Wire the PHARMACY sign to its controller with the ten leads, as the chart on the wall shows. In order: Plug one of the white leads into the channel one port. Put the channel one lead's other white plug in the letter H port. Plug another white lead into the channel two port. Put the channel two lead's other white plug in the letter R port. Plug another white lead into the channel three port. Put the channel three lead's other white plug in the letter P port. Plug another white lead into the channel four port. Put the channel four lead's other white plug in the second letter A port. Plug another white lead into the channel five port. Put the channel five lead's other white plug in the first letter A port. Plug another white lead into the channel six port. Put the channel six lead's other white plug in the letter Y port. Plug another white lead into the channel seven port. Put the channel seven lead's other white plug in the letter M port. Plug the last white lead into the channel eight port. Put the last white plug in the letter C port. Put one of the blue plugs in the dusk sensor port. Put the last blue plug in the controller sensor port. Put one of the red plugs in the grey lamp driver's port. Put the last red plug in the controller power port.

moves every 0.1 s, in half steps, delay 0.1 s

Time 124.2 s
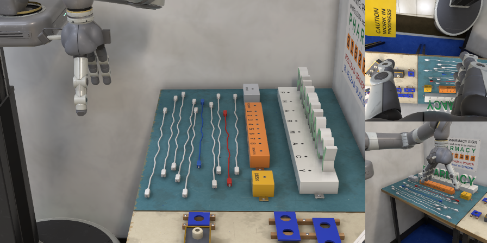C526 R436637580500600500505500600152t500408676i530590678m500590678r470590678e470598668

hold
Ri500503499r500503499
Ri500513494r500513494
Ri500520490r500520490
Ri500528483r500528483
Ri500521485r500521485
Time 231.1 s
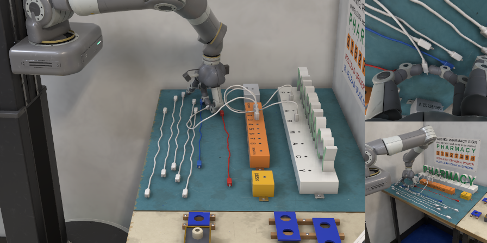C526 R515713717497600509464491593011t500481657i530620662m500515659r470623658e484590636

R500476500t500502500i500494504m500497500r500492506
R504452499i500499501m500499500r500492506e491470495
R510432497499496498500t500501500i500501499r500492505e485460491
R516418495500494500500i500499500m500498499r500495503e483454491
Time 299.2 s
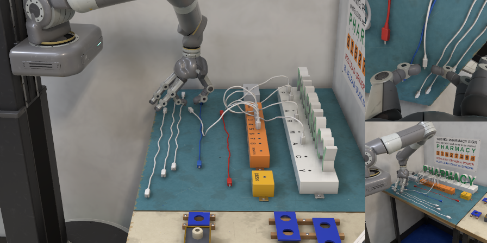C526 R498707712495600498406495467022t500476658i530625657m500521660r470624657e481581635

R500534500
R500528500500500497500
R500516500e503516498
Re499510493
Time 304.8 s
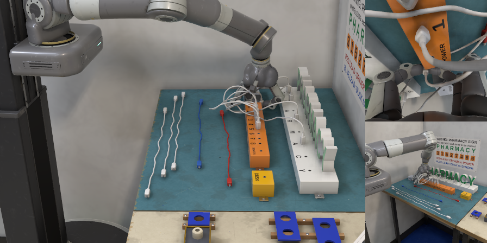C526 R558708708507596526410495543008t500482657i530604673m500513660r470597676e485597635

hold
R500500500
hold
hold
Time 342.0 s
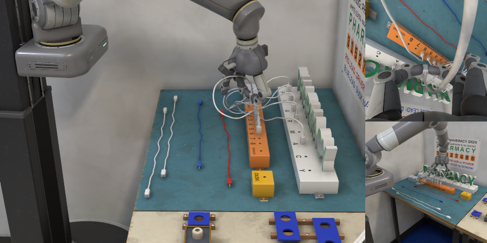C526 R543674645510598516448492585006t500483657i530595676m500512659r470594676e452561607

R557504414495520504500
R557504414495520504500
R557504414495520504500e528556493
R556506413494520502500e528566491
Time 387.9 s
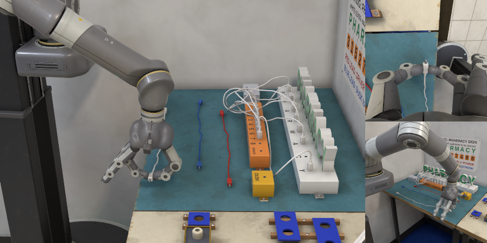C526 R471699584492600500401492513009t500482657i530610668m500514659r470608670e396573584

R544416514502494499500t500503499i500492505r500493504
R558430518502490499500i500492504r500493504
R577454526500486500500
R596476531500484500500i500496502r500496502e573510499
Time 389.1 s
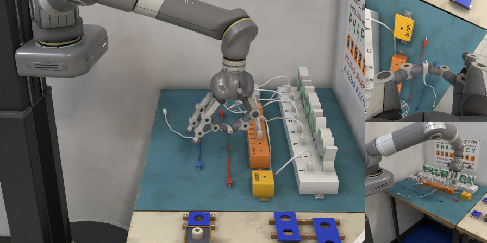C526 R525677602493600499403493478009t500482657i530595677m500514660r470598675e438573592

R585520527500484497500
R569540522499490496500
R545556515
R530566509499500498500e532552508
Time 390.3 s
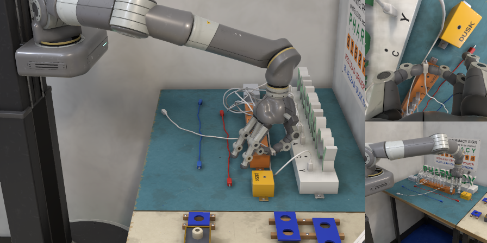C526 R553700611494600498406494467009t500482657i530595677m500514660r470597676e465597602

R499510498
R499522498
R500526497499500498500
R502520499
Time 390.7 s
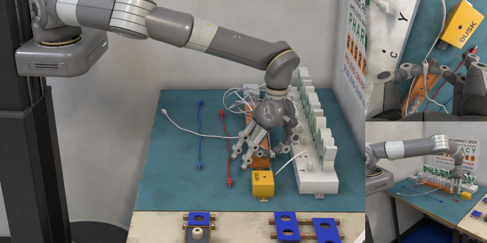C526 R553703611495600498406494467009t500482657i530595677m500514660r470597676e465598602

R498520501496500498500
R498520504493500498500
R499514508492500496500
R496506508489500496500
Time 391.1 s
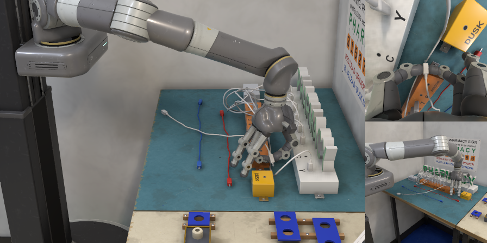C526 R553707610496600496406495467009t500482657i530595677m500514660r470597676e465600602

R497502505492500496500
hold
hold
hold
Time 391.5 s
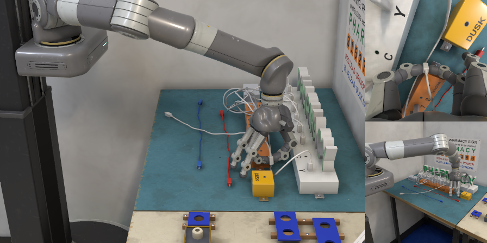C526 R552708612498599490406495467009t500482657i530595677m500514660r470597676e466598602

hold
R502484493t500505498i500503498m500492497r500500499
R504464486t500510495i500506497m500485492r500503498
R503438490501500502500t500515491m500477485e490470497
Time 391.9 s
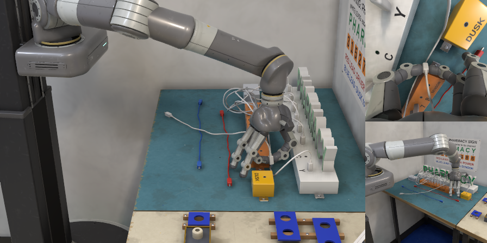C526 R553707611498599490406495467008t500482657i530595676m500513660r470597676e465597602

R498422504505498503500t500516491i500501500m500476484r500501500e488464497
R483428536516492508500t500516491i500497501m500475484r500497501e485470494
R469448568528488513500i500496502r500496502e485490491
R466480583536486517500i500497501
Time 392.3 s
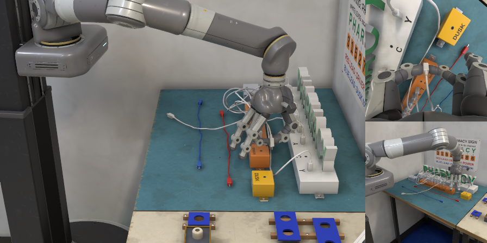C526 R551692613496600496407495464007t500483657i530598675m500513659r470599675e462590601

R474508584539486517500i500498501r500498501
R493530562528490513500
R507538535513496507500
R508526514
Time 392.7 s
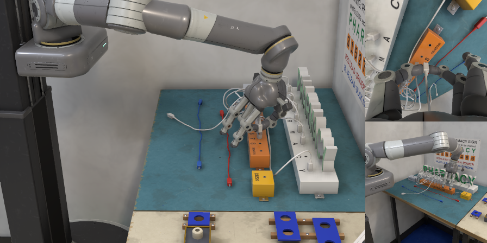C526 R546692630485597519411495455006t500483657i530595676m500513659r470595676e464596601

R502510503
hold
hold
R501508502493498495500
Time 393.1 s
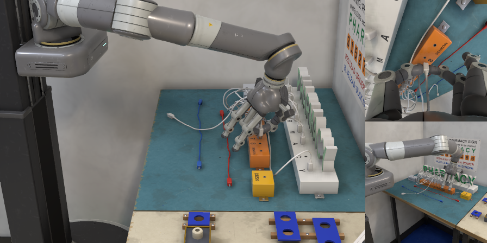C526 R547696632484597521411495454006t500483657i530595676m500513659r470595676e466599602

R501514504487498493500
R498516504488500494500
R500514503492500496500
R502514499
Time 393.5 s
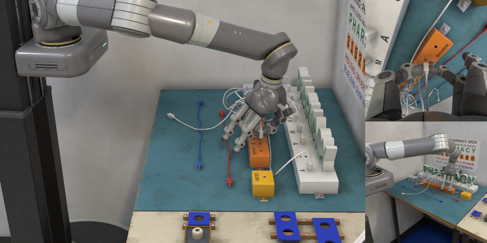C526 R547698632487598514411495454006t500483657i530595676m500513659r470595676e465597602

R500514500499500498500
hold
hold
hold
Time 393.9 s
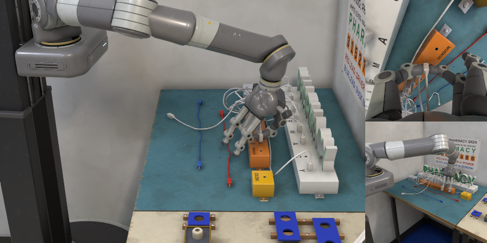C526 R547701632488599512411495454006t500483657i530595676m500513659r470595676e466597602

R500510500
R500518500
R500524500
R500526500
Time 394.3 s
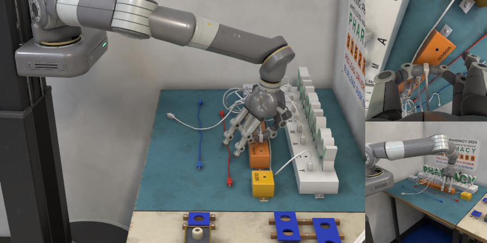C526 R547702632489599512411495454007t500484656i530595676m500513659r470595676e466598603

hold
R499512498
R499504498e498506497
R499496498e498504497
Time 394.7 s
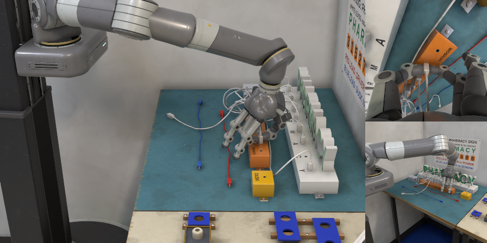C526 R547703632489599512411495454007t500484656i530595676m500513659r470595676e466599603

R499494498
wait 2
Rt500512493m500480488
Rt500504498m500492497
Rt500499500m500501500
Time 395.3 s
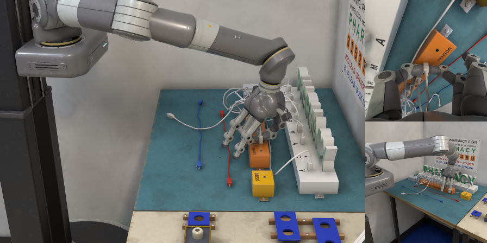C526 R547702632488599512411495454006t500483657i530595676m500513660r470595676e466599602

Rt500498500m500502500
Rt500497499m500503499
R500500500t500496499m500503499
Rt500494500i500514492m500506499r500514492
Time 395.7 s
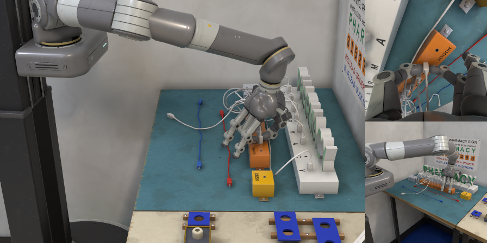C526 R547702632488599512411495454012t500481658i530595676m500516660r470595676e466599602

Rt500497500i500519489m500505500r500520489
Rt500499501i500520488r500520488
Ri500517488r500515489
Ri500511491r500510492
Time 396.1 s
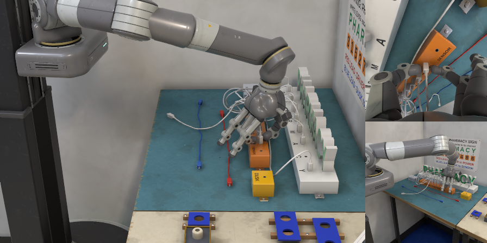C526 R547702632488599512411495454021t500476657i530612667m500521660r470613666e466599602

Ri500507494r500507494
Ri500504497
Rr500502498
hold
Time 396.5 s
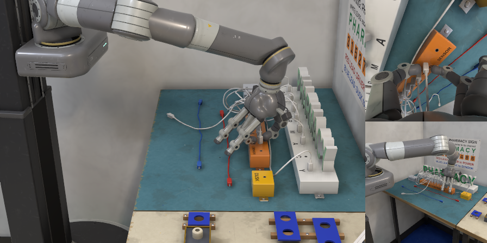C526 R547702632488599512411495454021t500477658i530624657m500521660r470623658e466599602

R500494500
R500470500
R502442499500500497500
R504420499506502485500
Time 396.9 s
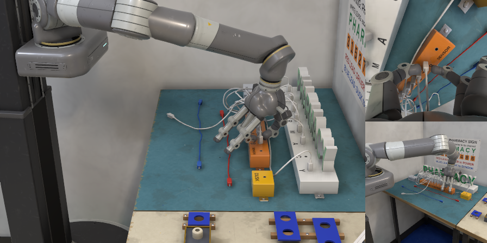C526 R547701632488599512411495454021t500477658i530625657m500521660r470624657e465597602

R507412499516506472500e426464451
R509410495522508460500e401484436
R512412496525508455500e390502434
R514412499527508451500e386518440
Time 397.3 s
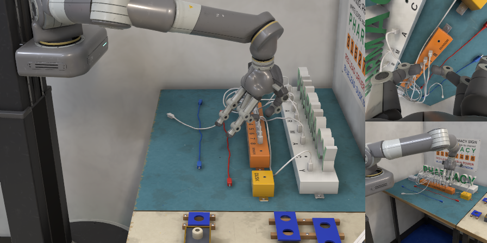C526 R549683632504598519410512457021t500477658i530625657m500521660r470624657e451589593

R511414501526508452500e388528448
R488430520519506462500e409518465
R462452543509502475500e428496480
R443482563496496495500e462466497
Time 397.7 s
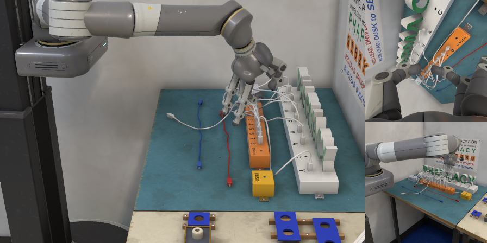C526 R551663634541584535420552468021t500477658i530625657m500521660r470624657e428592583

R430508573487492513500e497442512
R426522574484492518500e515432522
R423524574482492519500e525432529
R423520574483490521500
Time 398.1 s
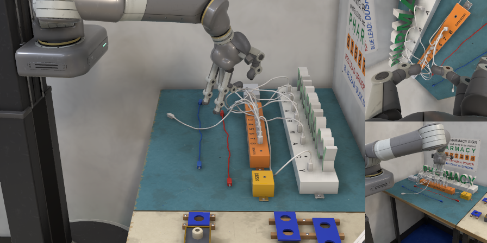C526 R536662649537588530420546461021t500477658i530625657m500521660r470624657e425580585

R424520575483490521500
R426522574481492520500
R424522575481492520500e557442552
R424524575483492521500e559458553
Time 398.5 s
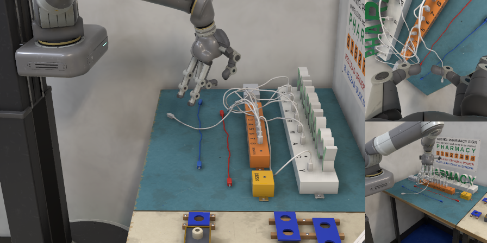C526 R519667665522596519418528451021t500477658i530625657m500521660r470624657e433565594

R426528571485492520500e563464557
R429536569485492517500e568472561
R431546570487492516500e576486560
R432554566490494513500e577500559
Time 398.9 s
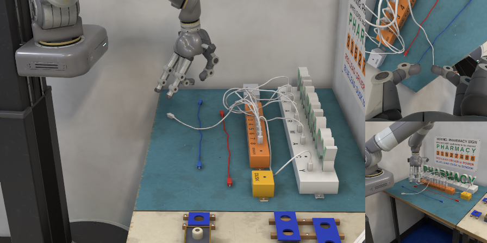C526 R502674681508599507418511444021t500477658i530625657m500521660r470624657e447556606

R437558562490496510500e578510560
R437562560492496509500e581520564
R442564556492496509500e579530565
R458570541495496507500e571544551
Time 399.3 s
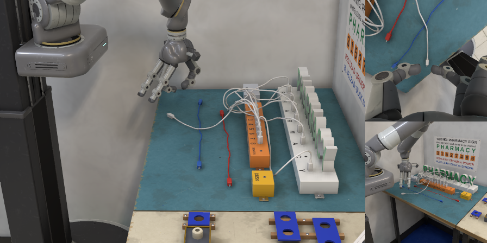C526 R489685693500600500419500441021t500477658i530625657m500521660r470624657e464558620

R477574523498498504500e557554534
R489566509e541554516
R497552502500500500500e527544509
R500528500e514524504
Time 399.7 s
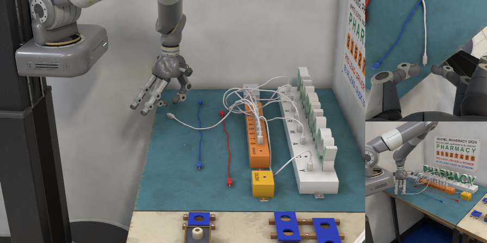C526 R481701701496600497421495439021t500477658i530625657m500521660r470624657e478569629

hold
hold
hold
hold
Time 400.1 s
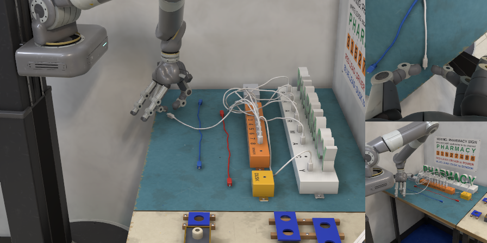C526 R481707701496600497421495439021t500477658i530625657m500521660r470624657e479572629

hold
R502498499
hold
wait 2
R498518501
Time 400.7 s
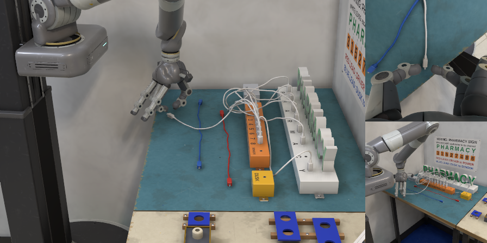C526 R481706701496600497421495439021t500477658i530625657m500521660r470624657e479572629

R497534500
R497536500e514534502
R498528501
R500516500
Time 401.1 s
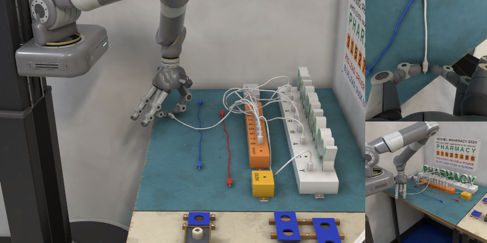C526 R481712701496600497421495439021t500477658i530625657m500521660r470624657e482577630

hold
hold
Rt500502501m500496500
Rt500503501
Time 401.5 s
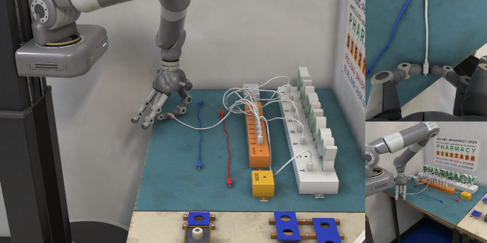C526 R481714701496600497421495439020t500478657i530625657m500521660r470624657e482578630

Rt500503501m500495500
Rt500503501m500495500
Rt500503501m500496500
Rm500495500
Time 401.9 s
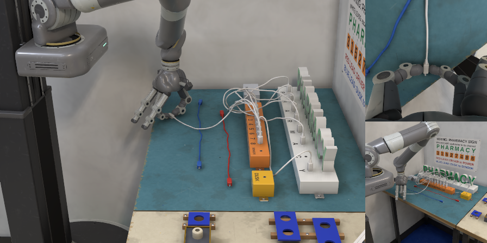C526 R481714701496600497421495439012t500481657i530625657m500516660r470624657e482578630

Rt500499500m500499499
Rt500500499i500498502m500496498r500496504
R499502498t500501499i500492506m500495497r500493506
R499486498i500491508r500493506
R502466499t500503500i500492506m500495498r500492506
R513442500500504500500i500492506r500492506e477456493
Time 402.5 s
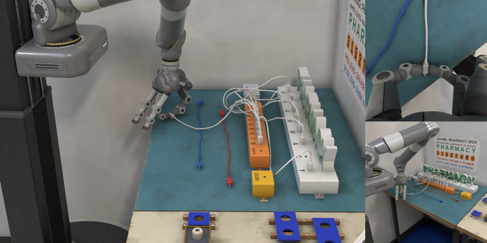C526 R481713701496600497421495440010t500481656i530618663m500513659r470619662e482577630

R524424501500508500500i500492506r500492506e468444492
R531414501500508500500t500503499i500492505m500495498r500492505e462436494
R534412504500510500500i500493504r500492505e459436497
R539412505500512503500t500503499r500493504e462444500
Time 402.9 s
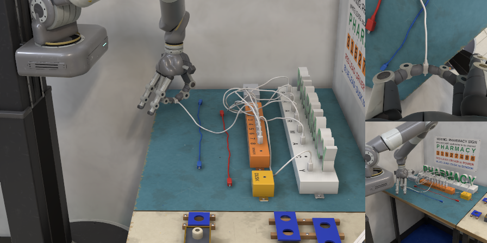C526 R485699701496600497418495443009t500481657i530610669m500514660r470611668e475565628

R549418504500518503500i500494503m500494497r500492504e468456502
R572442507500530500500i500494503e487474510
R593468508500544500500i500494503r500494503e509494521
R604484509501552502500i500495502r500494502e524506530
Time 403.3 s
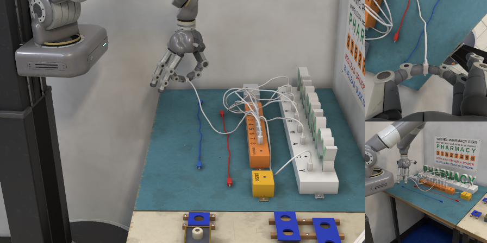C526 R497680702496600498410495456009t500482657i530601673m500513660r470600674e469555629

R608492511500554500500e530512535
R607494510499554498500i500496501e533516538
R607494510499554498500e533518538
R607494510500554497500
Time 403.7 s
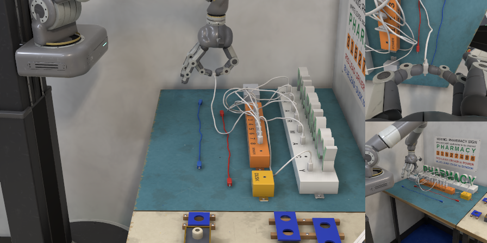C526 R521678705494600500400494496009t500482657i530595676m500513660r470594676e475558636

R604496509500552497500
R596508508499546498500
R587524507500538497500
R563546506500522497500
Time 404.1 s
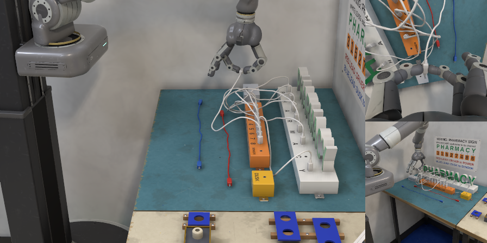C526 R543677707494600501407494535009t500482657i530594676m500513660r470594676e483563646

R538562503e528554513
R527570502500500497500e526558507
R526570500
R522562503
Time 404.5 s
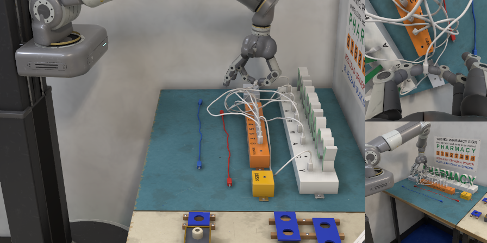C526 R554690707494600502411494545009t500482657i530594676m500513660r470594676e490576651

R517550502
R508528501
hold
hold
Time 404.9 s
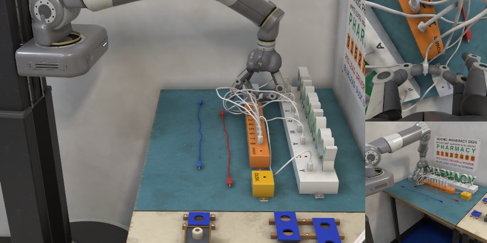C526 R558701708495600502411494544009t500482657i530594676m500513660r470594676e493584653

hold
hold
hold
hold
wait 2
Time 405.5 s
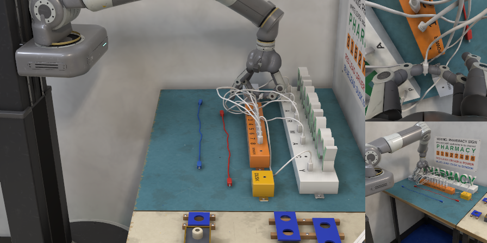C526 R558700708496600502410495544009t500482657i530594676m500513660r470594676e493584653

R500512500
R500524500
R501524502502500499500
R504518502506500498500
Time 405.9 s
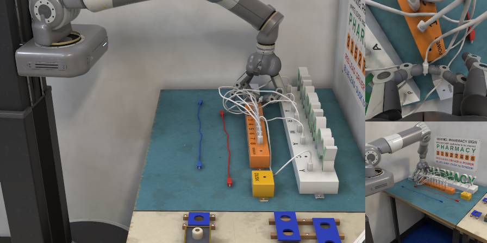C526 R558704708495600502410495544009t500482657i530594676m500513660r470594676e494585654

R502518499513500494500
R499518496520500490500
R495514494523500487500
R495510494526500487500
